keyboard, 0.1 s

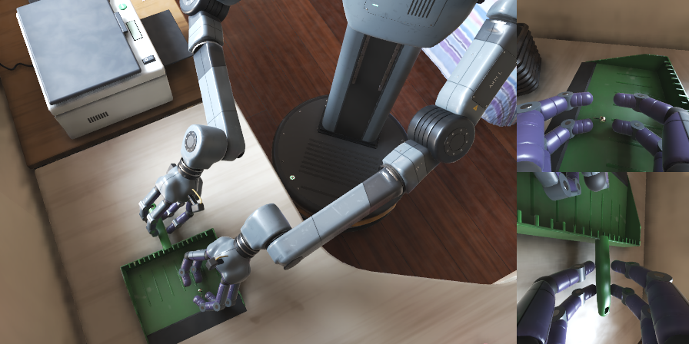R -246 1060 361, -48 74 -46, -67 -66 -36, 26, tips 22 -22 176, 22 23 176, -22 19 175, -22 -19 176. L -148 1083 193, -66 60 -44, -55 0 83, 28, tips 22 24 156, 22 -24 156, -22 -24 156, -22 24 156. Camera 1860, 0 90 43, 100 -1 0

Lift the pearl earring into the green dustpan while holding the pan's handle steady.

R> z5 thumb 0 -1 0 index 0 1 0 middle 0 1 0 ring 0 -1 0 L> d1 r7 w1 z7
